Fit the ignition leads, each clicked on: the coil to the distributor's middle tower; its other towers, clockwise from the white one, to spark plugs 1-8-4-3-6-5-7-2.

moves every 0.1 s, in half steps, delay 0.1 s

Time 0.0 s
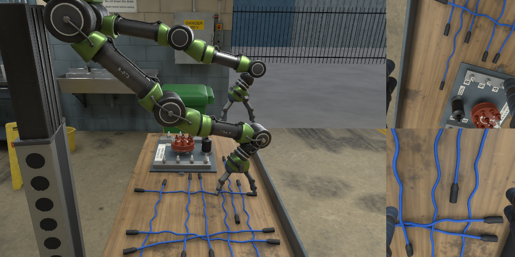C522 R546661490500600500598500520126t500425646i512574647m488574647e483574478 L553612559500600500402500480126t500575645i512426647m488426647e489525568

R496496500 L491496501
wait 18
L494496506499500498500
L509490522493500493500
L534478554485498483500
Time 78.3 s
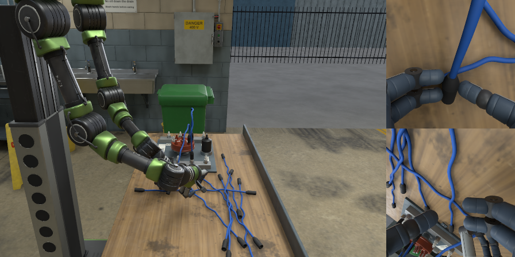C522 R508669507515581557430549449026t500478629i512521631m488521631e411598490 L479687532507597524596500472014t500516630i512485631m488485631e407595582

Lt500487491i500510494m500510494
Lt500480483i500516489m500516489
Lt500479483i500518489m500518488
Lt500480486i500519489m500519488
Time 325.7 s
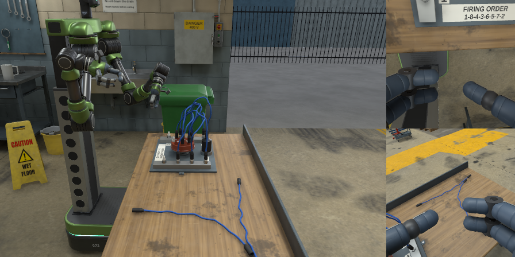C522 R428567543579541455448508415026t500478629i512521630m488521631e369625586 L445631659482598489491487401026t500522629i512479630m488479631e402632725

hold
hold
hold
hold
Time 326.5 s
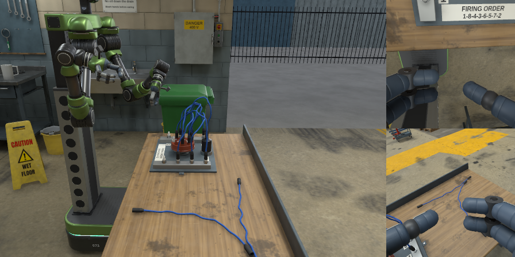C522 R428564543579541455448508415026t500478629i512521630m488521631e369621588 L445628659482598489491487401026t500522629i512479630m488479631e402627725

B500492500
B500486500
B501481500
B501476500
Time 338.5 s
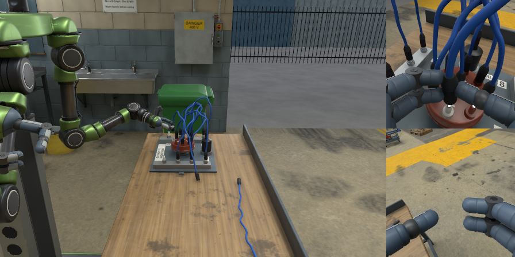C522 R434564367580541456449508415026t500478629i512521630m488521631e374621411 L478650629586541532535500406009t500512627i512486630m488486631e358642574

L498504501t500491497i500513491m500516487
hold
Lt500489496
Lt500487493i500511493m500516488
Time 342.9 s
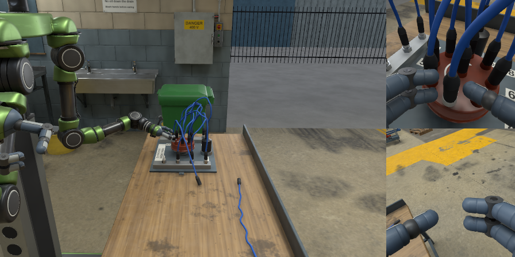C522 R434565368579542456448509415026t500478629i512521630m488521631e374621411 L478661628585541533535501406025t500522629i512479630m488479630e356642574

R550560549534504517500 L448412485497502499500
R564580564545506524500 L443384484492502498500
R573592572553506528500 L453360489482506497500
R580602579557506531500 L476342499470512497500
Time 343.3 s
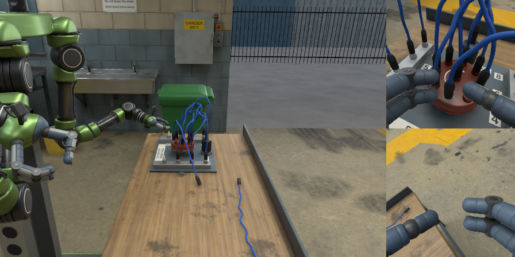C522 R444576376573559465444521420026t500478629i512521630m488521631e380624416 L470645626586542531535498406025t500522629i512479630m488479630e353641570

R582604583558506532500 L492332510461520498500
R583606587557506535500 L496328512460528504500
R583606587558508537500 L492332505463532509500
R582606586558508539500 L504350472465530508500
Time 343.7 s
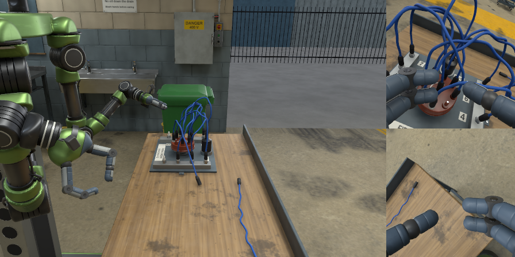C522 R458595390558580487436535432026t500478629i512521630m488521631e388628426 L468616626588547511523478405025t500522629i512479630m488479630e364642580

R581606584558508539500 L524374433463524502500
R581606581558508539500 L555418395460512489500
R582606578558510539500 L576460372458500479500
R582606578559510541500 L582504364460486473500
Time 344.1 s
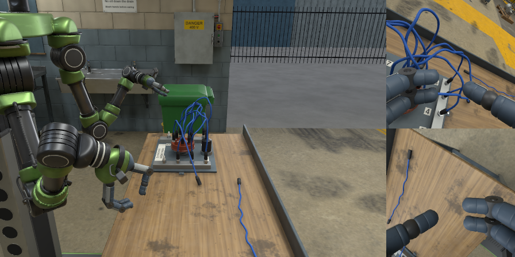C522 R472614406536592515423539449026t500478629i512521630m488521631e395629434 L474597614588546490512458410025t500522629i512479630m488479630e379640595

R582604578557512542500 L575536368464474473500
R574596574552512538500 L557558384472464475500
R565582566547510534500 L542570401478460476500
R549564552536508527500 L529570418485458479500
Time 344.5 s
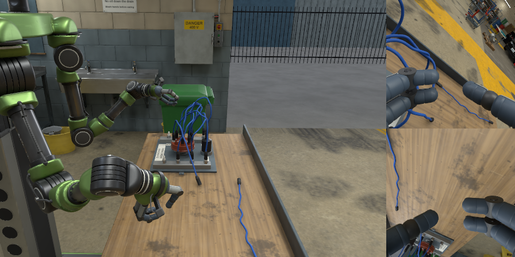C522 R486632420515589544411532466026t500478629i512521630m488521631e401628438 L487602591595531495516438423025t500522629i512479630m488479630e367642581

R536544539526506519500 L525568430487456480500
R521526522514504510500 L523564439490454480500
L528562443487454482500
L538568443484452489500
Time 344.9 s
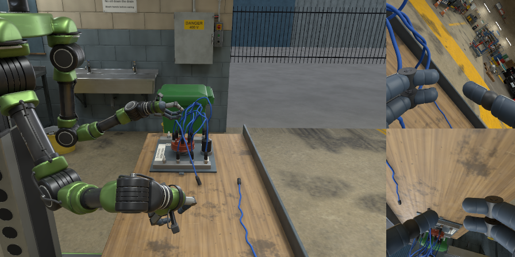C522 R492640426507582557407526473026t500478629i512521630m488521631e405627438 L492613579596520518527430434025t500522629i512479630m488479630e352641579

L548574441479450497500
L554590436473448510500
L555606430469444522500
L553622427464440537500
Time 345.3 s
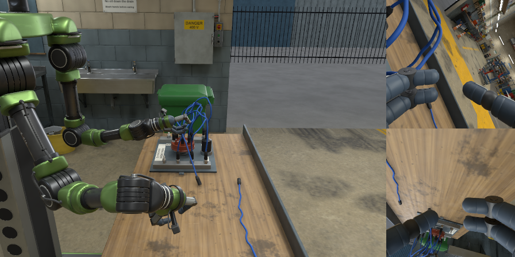C522 R492640426507582556407526474026t500478629i512521630m488521631e406627439 L501626569587523543543422454025t500522629i512479630m488479630e361642581

L548628425461438548500
R497498502 L542620431457438555500
L536606437454440559500
L534582448451444561500
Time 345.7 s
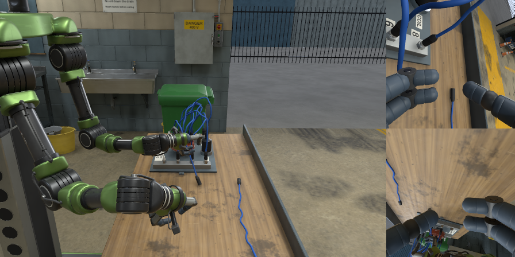C522 R492640426507582556407526474026t500478629i512521630m488521631e405627439 L509649557557555561573432493025t500522629i512479630m488479630e386639568

L530560453449446562500
L521536454449448565500
L508524453452452563500
L498540463464464548500
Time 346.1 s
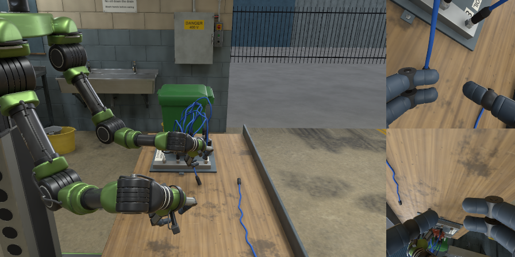C522 R492640426507582556407526474026t500478629i512521630m488521631e405627439 L514660548512585551588467535025t500522629i512479630m488479630e411625554

L492566484479478530500
L490578499490490514500
L493566507
L495540508
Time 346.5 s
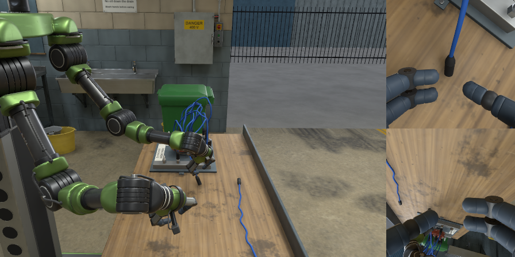C522 R492640426507582556407526474026t500478629i512521630m488521631e405627439 L512671544489591540586488549025t500522629i512479630m488479630e425614550

L498518504
hold
L498500501
hold
L498500504t500502500i500498500m500498500
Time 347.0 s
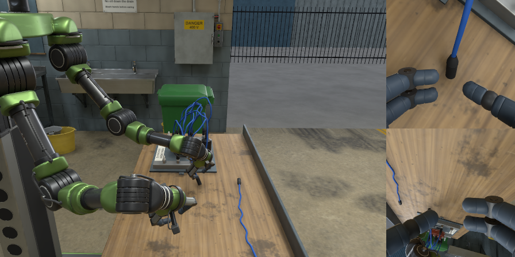C522 R492640426507582557407526474026t500478629i512521630m488521631e405627439 L512675544490591540586488549025t500522629i512479630m488479630e425614551

L497512511503500501500
L496524519504500502500t500502500
L496534524505500504500
L497536525504502502500
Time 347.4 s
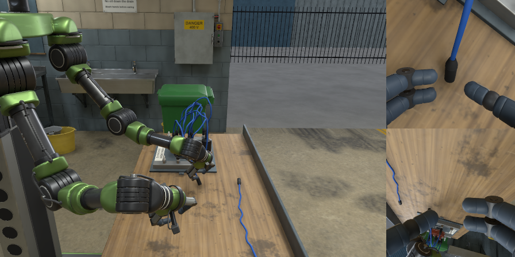C522 R492640426507582556407526474026t500478629i512521630m488521631e405627439 L512678546489590541586488549029t500524629i512478630m488477630e426613551

L496534524503502501500
L494532520
L494528518
L493524516
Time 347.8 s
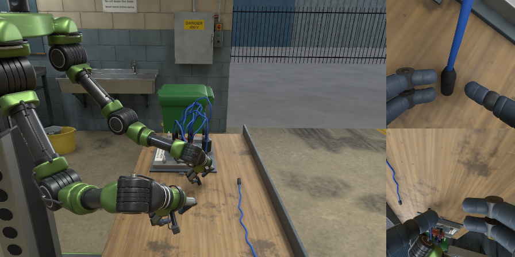C522 R492640426507582556407526474026t500478629i512521630m488521631e405627439 L512684550488590543587488548029t500524629i512478630m488477630e426613552

L495514510500500500500
hold
hold
hold
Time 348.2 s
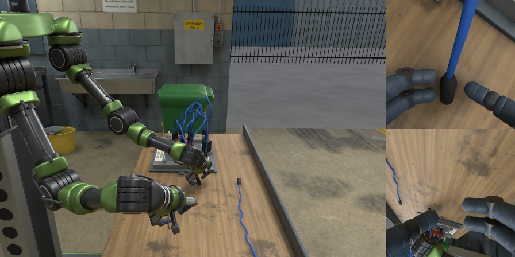C522 R492640426507582556407526474026t500478629i512521630m488521631e405627439 L511687551488590543587488548029t500524629i512477630m488477630e427613552

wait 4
Lt500495500i500505500m500505500
hold
Lt500495500
Lt500495500i500505500m500505500
Lt500495500i500505500m500505500
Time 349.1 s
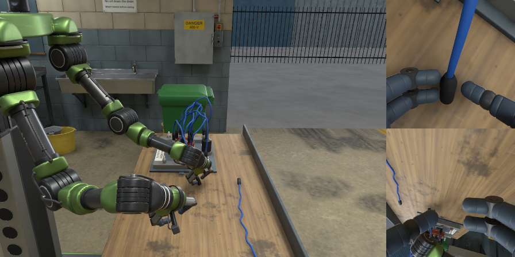C522 R492640426507582556407526474026t500478629i512521630m488521631e405627439 L511687551488590543587488548021t500519629i512482630m488481630e427613552

Lt500495500m500505500
Lt500495500i500505500m500505500
Lt500496497i500503498m500503498
Lt500487491i500510494m500510494
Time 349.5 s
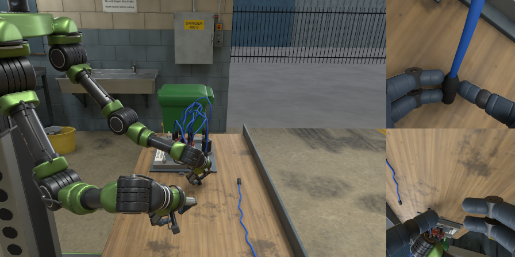C522 R492640426507582556407526474026t500478629i512521630m488521631e405627439 L511686551488590543587488548013t500515630i512485631m488485631e427613552

Lt500480483i500516489m500516489
Lt500480483i500517489m500517489
Lt500481486i500519489m500519488
Lt500483489
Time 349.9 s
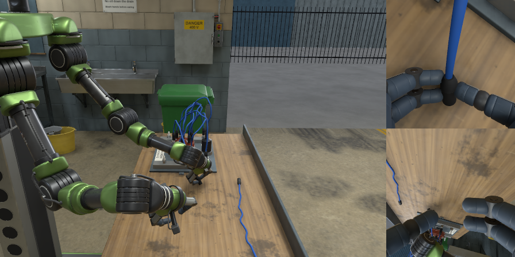C522 R492640426507582556407526474026t500478629i512521630m488521631e405627439 L511687551488590543587488548009t500511625i512485630m488485630e427613552

Lt500484491i500520488
L498490501i500520487
L498478501
L498456501
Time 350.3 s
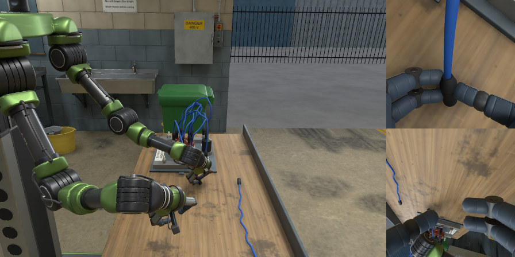C522 R492640426507582556407526474026t500478629i512521630m488521631e405627439 L511686551488590543587488548009t500511625i512485631m488486630e427613552

L498432504502502499500
L496430509505512492500t500484491i500521486
L496448517513530480500
L490470522520546468500
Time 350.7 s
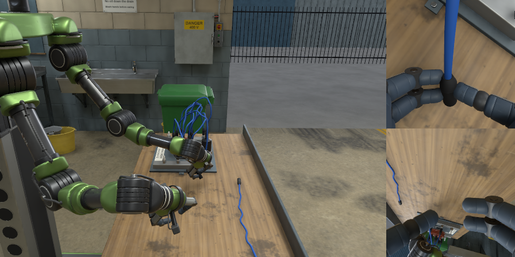C522 R492640426507582557407526474026t500478629i512521630m488521631e405627439 L512677551490589544588487547009t500511625i512485631m488486630e423617553

L483478525528558461500t500485492m500519487
L474472526531562459500
L468460527532562457500
L465442531531560452500
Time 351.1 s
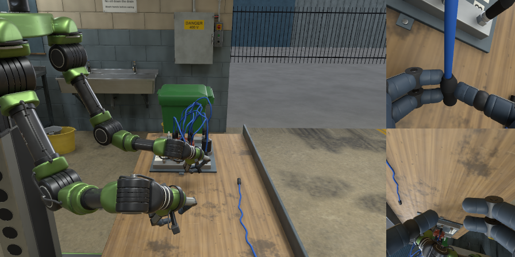C522 R492640426507582557407526474026t500478629i512521630m488521631e405627439 L510672555522581554592465516009t500511626i512485631m488486631e404631560

L462426533528560450500
L456412535525560449500
L448402535520562450500
L441402530518564453500
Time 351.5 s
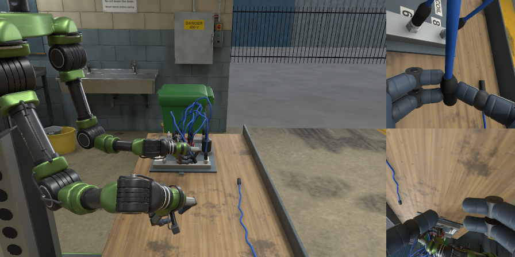C522 R492640426507582557407526474026t500478629i512521630m488521631e405627439 L505660560561560551577441477009t500512626i512485631m488486631e379641573

L433406525512566459500
L429412526513564468500
L429418530514562477500
L438422544518554484500t500485493i500521485m500519486
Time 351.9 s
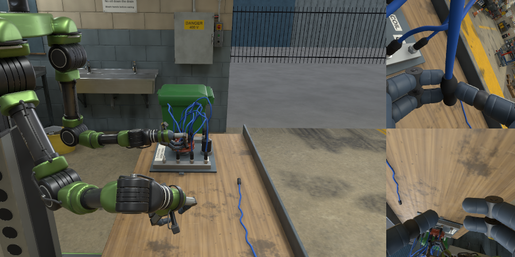C522 R492640426507582557407526474026t500478629i512521630m488521631e405627439 L496643564589538526546428448009t500512626i512485631m488486631e355642582

L446428560524546492500
L451438580527538497500
L454448600530530503500t500483491i500520485
L454460619532522506500
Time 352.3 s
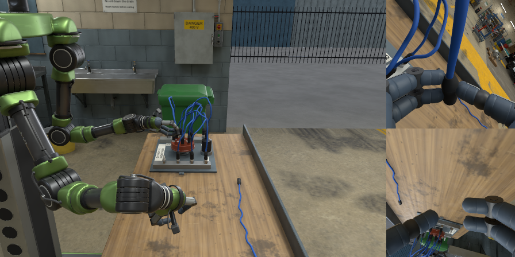C522 R492640426507582557407526474026t500478629i512521630m488521631e405627439 L486630573595530503523433429010t500513628i512486630m488486630e344640578

L451468632534514509500
L444478641536508513500
L436488646537504517500
L427500647536500520500
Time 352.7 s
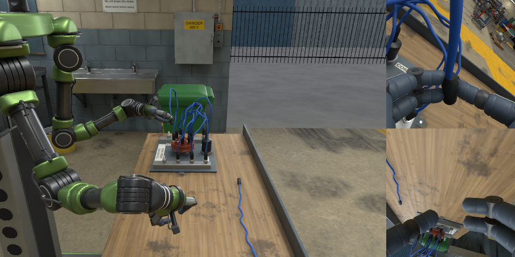C522 R492640426507582557407526474026t500478629i512521630m488521631e405627439 L478624594594534499518450415010t500513628i512487630m488486630e349641572

L419510645534496521500
L415520643533492522500
L415528640533488519500
L439544640535486511500
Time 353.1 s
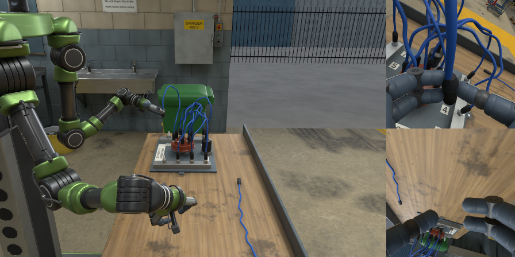C522 R492640426507582556407526474026t500478629i512521630m488521631e405627439 L464625619589544509523471407010t500513628i512487630m488486630e358642573

L480562638538486497500
L511576639536496489500
L523580642529512494500
L518574642519526500500
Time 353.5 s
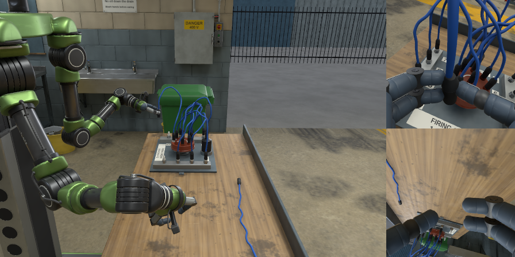C522 R492640426507582557407526474026t500478629i512521630m488521631e405627439 L458634643588542524530491405010t500513628i512487630m488486630e363642577

L509566636510534505500
L514566609503530505500
L531574568
L540578529499508503500
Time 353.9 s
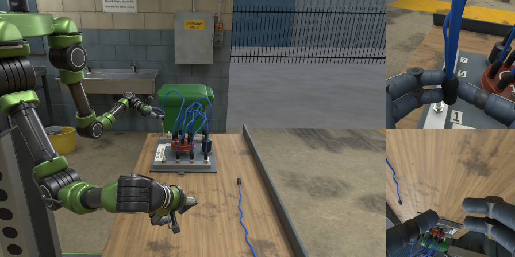C522 R492640427507582556407526474026t500478629i512521630m488521631e405627439 L461647666591540512513500401010t500513628i512487630m488486630e373640600

L536572506
L522550498
L511526498i500519486m500519485
hold
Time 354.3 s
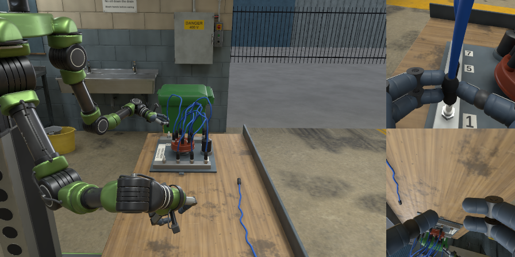C522 R492640426507582556407526474026t500478629i512521630m488521631e405627439 L467659670591541508509499400010t500513628i512487630m488486630e377638606

hold
hold
hold
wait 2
L499500498
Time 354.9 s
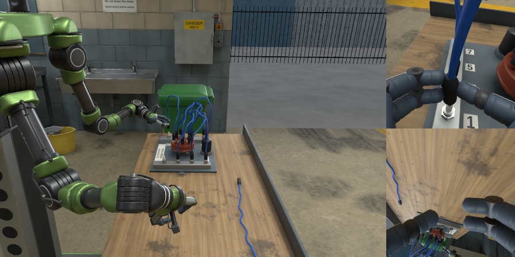C522 R492640426507582556407526474026t500478629i512521630m488521631e405627439 L468661670591542508509500400010t500513628i512487630m488486630e377638606

hold
hold
L499498498
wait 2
L499502498503500501500
L499508498508500502500
L501514497510500501500
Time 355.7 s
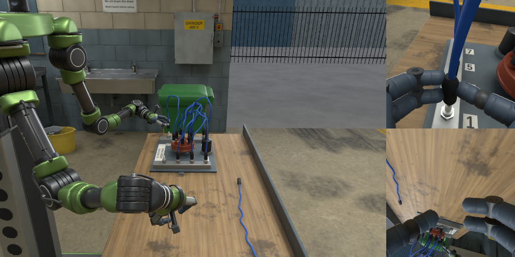C522 R492640426507582556407526474026t500478629i512521630m488521631e405627439 L468661670590542509509500400010t500513628i512487630m488486630e377638605

L501516497508500502500
L501518497506500501500
L499518498
L499518498
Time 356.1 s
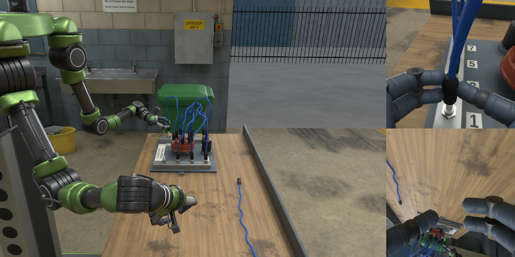C522 R492640426507582556407526474026t500478629i512521630m488521631e405627439 L468664669590542511509505401010t500513628i512487630m488486630e377638604

L498520501t500483491m500520484
L498520501501500502500
L498522501
L499528498
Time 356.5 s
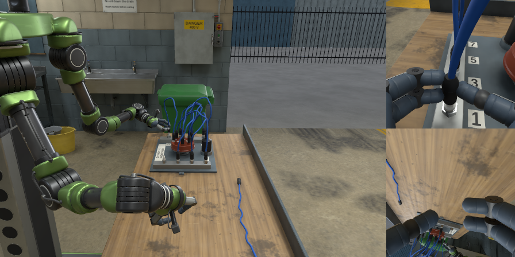C522 R492640426507582556407526474026t500478629i512521630m488521631e405627439 L468668669590542511509506401010t500513628i512487630m488486630e377638604

L500534500
L500542500
L500544500
L502542499t500479483i500517490m500517490
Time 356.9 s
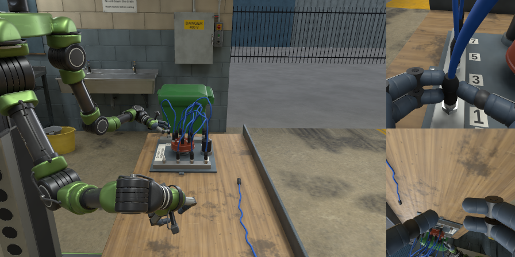C522 R491640426507582557407526474026t500478629i512521630m488521631e405627439 L468671669590542511509507401010t500513628i512487629m488486630e377638605

hold
L501530502
L501524502t500481485
L498514501
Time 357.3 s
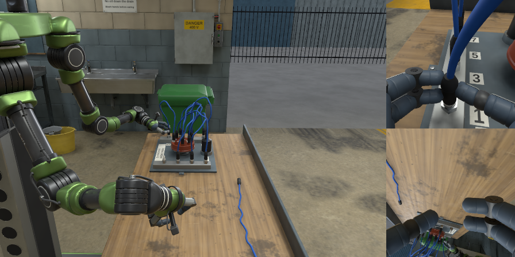C522 R491640426507582557407526474026t500478629i512521630m488521631e405627439 L469672669590542512509508401010t500512626i512486629m488486630e377638605

L498504501
hold
L498504501
L498504501499500498500
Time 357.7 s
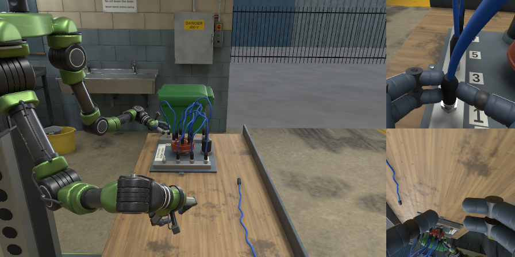C522 R492640426507582556407526474026t500478629i512521630m488521631e406627439 L468671669590543512510507401010t500512626i512486629m488486630e377638604

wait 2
Lt500485490i500514493m500514492
Lt500495497i500505498m500505498
Lt500501500i500500501m500499500
L498504501t500502500i500499500m500498500
Lt500503500i500497500m500496500
Lt500503500i500496500m500495500
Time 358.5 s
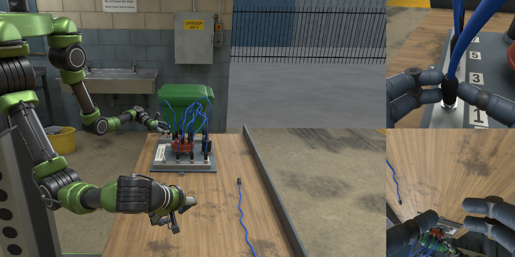C522 R492640426507582556407526474026t500478629i512521630m488521631e405627439 L468671669590542512510507401013t500514627i512484630m488485630e377638604

Lt500506501i500495500m500495500
Lt500506502
R498500501 L496494500
R507506512499504503500 L493480500t500502502
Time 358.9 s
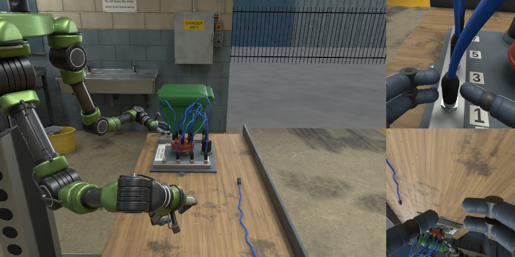C522 R492640427507582556407526474026t500478629i512521630m488521631e405627439 L469672669590542511510506401023t500520627i512480630m488480630e377638604

R519514526499508506500 L485460498
R535526549496516509500 L466434498i500500501
R548536569494520513500 L444414497497498499500
R562548591493526516500 L423396501491486496500
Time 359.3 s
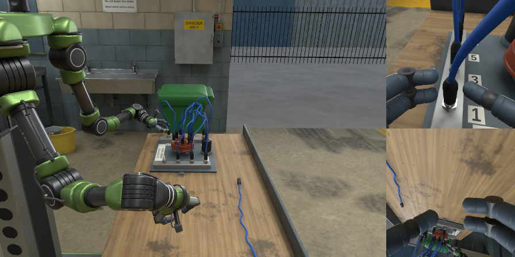C522 R495642430507583555405523477026t500478629i512521630m488521631e406627441 L466666669590542511510506401026t500522629i512479630m488479630e376638603

R572556604493530519500 L414386506481470493500
R579562611492534521500 L419390513467452488500
R581564614492534521500 L430398516455440481500
R580568613491534520500 L436408511445434476500
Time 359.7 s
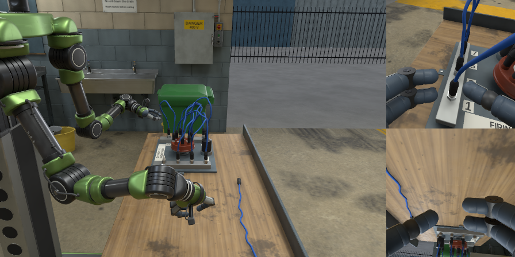C522 R507652447506586551401511493026t500478629i512521630m488521631e409628450 L453648670589541521524496403026t500522629i512479631m488479630e370641596

R573574605491530515500 L442410506439436470500
R550586577492522510500 L454402498435442460500
R523594545 L473390491437448452500
R506586517 L503374482443456443500
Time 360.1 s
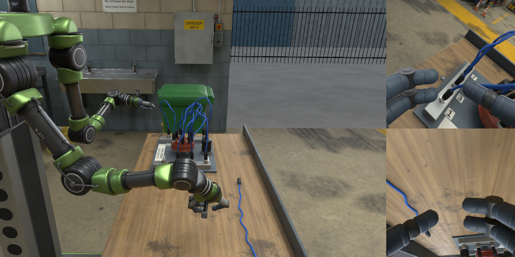C522 R520665465505589546401500510026t500478629i512521630m488521631e415626459 L443632672583539539554460426026t500522629i512479631m488479630e365642583

R498566508 L532360473452462438500
R498538504 L563358465462468436500
L582366458472472440500
L593384449480474446500
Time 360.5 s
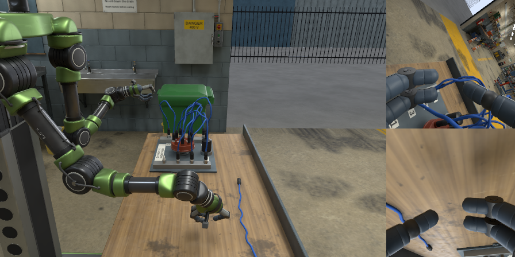C522 R520677468505589545401500512026t500478629i512521630m488521631e415627460 L447609668583524550548424456026t500522629i512479631m488479630e362642575

L596400438485476453500
R499498498 L594418427487478464500
L590434418489480471500
L584452408487480480500
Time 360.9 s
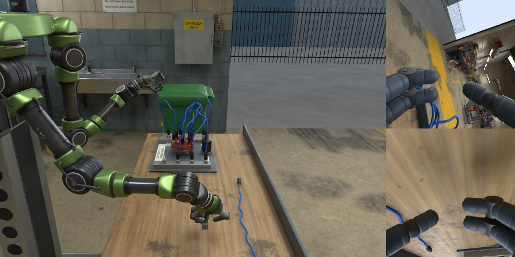C522 R520678468506589545401500512026t500478629i512521630m488521631e414627460 L463590659580506560529409471026t500522629i512479631m488479630e360642575

L577466400483480485500
L572484393476478492500
L569502388467478497500
L571526380458480505500
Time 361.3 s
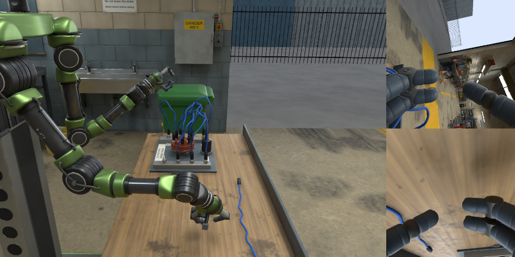C522 R521678468506589545401500512026t500478629i512521630m488521631e415627460 L478584643572504569522404483026t500522629i512479631m488479630e364642580

L570546371450480510500
L568560368444480516500
L567570366440480521500
L567572366437480528500
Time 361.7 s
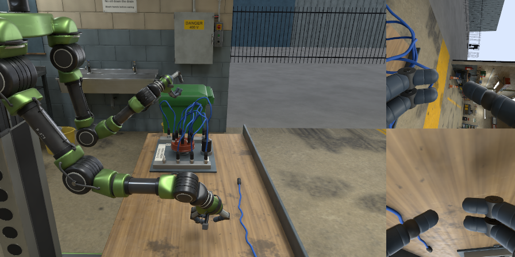C522 R521678468506589545401500512026t500478629i512521630m488521631e414627460 L490591622562527573527404512026t500522629i512479631m488479630e379641580

L570570367434480530500
L574562366430480532500
L579552366429480533500
L582540364430482535500
